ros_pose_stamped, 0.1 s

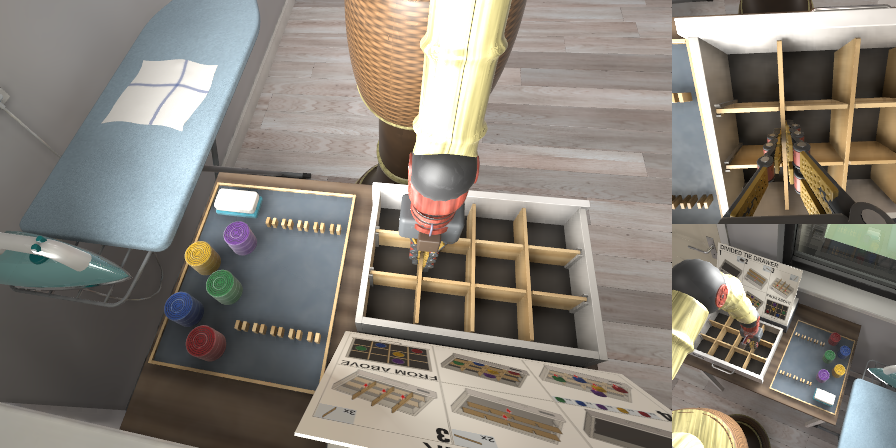R 519 -182 66, 0 0 -100, 38 92 0, 5. Camera 773 -332 728, -49 1 -87, 22 97 -11
pose: {position: {x: 0.5189, y: -0.1822, z: 0.0663}, orientation: {x: -0.196, y: -0.981, z: 0.001, w: 0.001}}
gripper: {position: 0.0050}

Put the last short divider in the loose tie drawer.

pose: {position: {x: 0.5185, y: -0.1819, z: 0.0617}, orientation: {x: -0.196, y: -0.981, z: 0.001, w: -0.001}}
gripper: {position: 0.0000}
